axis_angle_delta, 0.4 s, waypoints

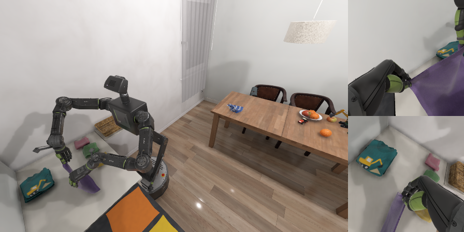R 537 -174 971, 21 34 -92, -15 -92 -37, 0, tips 15 46 121, 22 59 125, 3 57 124, -12 54 122, -28 56 110. L 559 49 970, 36 -26 -90, -88 23 -42, 0, tips 17 -40 126, 22 -53 126, 3 -47 126, -13 -47 122, -28 -49 109. Base. Camera 559 836 1774, -67 -47 -58, -55 83 -4

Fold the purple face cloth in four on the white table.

right position: 2.2 -0.3 -1.7; thumb: 0.2 1.1 -0.4; index: -0.1 -1.0 -0.4; middle: 0.0 -0.4 -0.2; ring: 0.0 0.0 0.0; little: 0.0 0.0 0.0
left position: 2.2 -0.2 -1.7; thumb: 0.1 -2.5 -1.1; index: -0.2 1.5 -0.6; middle: 0.1 0.7 -0.4; ring: 0.0 0.0 0.0; little: 0.0 0.0 0.0
base: 0.0 0.0 0.0
